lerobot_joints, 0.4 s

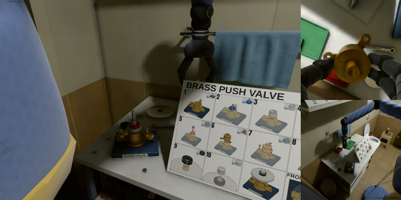R joints 96 30 -115 92 -68 4 38, 818 -169 1001, 1 0 -100, -40 92 0, 58, tips 0 -40 176, 15 40 178, -15 40 178. Torso joints 878. Camera 69 -281 1276, 84 36 -42, 37 -93 -4
{"j1.pos": 95.8, "j2.pos": 30.1, "j3.pos": -114.6, "j4.pos": 92.0, "j5.pos": -67.9, "j6.pos": 3.6, "j7.pos": 38.0, "grip.pos": 38, "thumb_x.pos": 0.0, "thumb_y.pos": -40.3, "thumb_z.pos": 176.3, "index_x.pos": 15.2, "index_y.pos": 40.3, "index_z.pos": 178.0, "middle_x.pos": -15.2, "middle_y.pos": 40.2, "middle_z.pos": 177.9, "t1.pos": 878.1}

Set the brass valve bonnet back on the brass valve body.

{"j1.pos": 95.7, "j2.pos": 25.9, "j3.pos": -110.6, "j4.pos": 97.3, "j5.pos": -71.4, "j6.pos": 2.7, "j7.pos": 58.7, "grip.pos": 29, "thumb_x.pos": 0.0, "thumb_y.pos": -15.7, "thumb_z.pos": 169.9, "index_x.pos": 15.2, "index_y.pos": 20.4, "index_z.pos": 173.9, "middle_x.pos": -15.2, "middle_y.pos": 20.4, "middle_z.pos": 173.7, "t1.pos": 878.5}
